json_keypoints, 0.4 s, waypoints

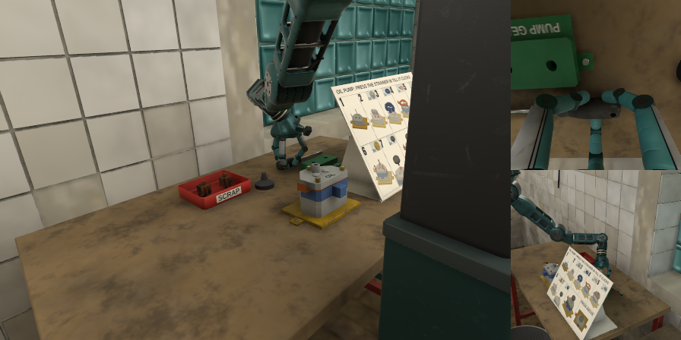R 520 -253 19, 0 -3 -100, 45 89 -2, 30, tips 0 -20 149, 17 10 149, -26 15 151. Base. Camera -217 351 346, 79 -51 -34, -56 -82 -8
{"arm": {"points": [519.5, -249.3, 138.5, 508.6, -274.9, 19.1, 531.1, -230.4, 17.9], "thumb": [0.0, -19.8, 149.3], "index": [17.1, 9.9, 148.9], "middle": [-26.3, 15.2, 150.6]}, "base": [0.0, 0.0, 0.000]}

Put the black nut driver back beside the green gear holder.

{"arm": {"points": [519.5, -249.1, 137.8, 511.5, -269.5, 18.4, 528.5, -236.1, 17.4], "thumb": [0.0, -20.7, 149.4], "index": [17.2, 9.9, 148.9], "middle": [-26.4, 15.2, 150.7]}, "base": [0.1, 0.0, 0.000]}
